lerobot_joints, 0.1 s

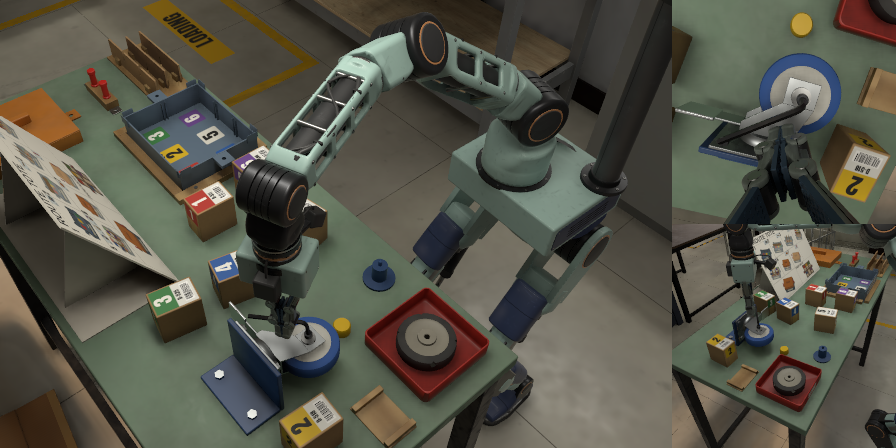R joints 14 48 47 57 -33 86 -9, 640 82 144, 0 0 -100, -54 84 1, 0. Torso joints 272. Base. Camera 943 583 1025, -41 -52 -75, -79 61 1
{"j1.pos": 14.0, "j2.pos": 48.3, "j3.pos": 46.9, "j4.pos": 57.0, "j5.pos": -32.8, "j6.pos": 86.3, "j7.pos": -9.1, "grip.pos": 0, "t1.pos": 272.2, "forward.pos": 0.0, "left.pos": 0.0, "turn_left.pos": 0.0}

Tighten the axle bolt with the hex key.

{"j1.pos": 19.8, "j2.pos": 44.0, "j3.pos": 48.1, "j4.pos": 67.2, "j5.pos": -31.3, "j6.pos": 81.5, "j7.pos": -10.7, "grip.pos": 0, "t1.pos": 272.4, "forward.pos": -0.1, "left.pos": 0.1, "turn_left.pos": 0.0}
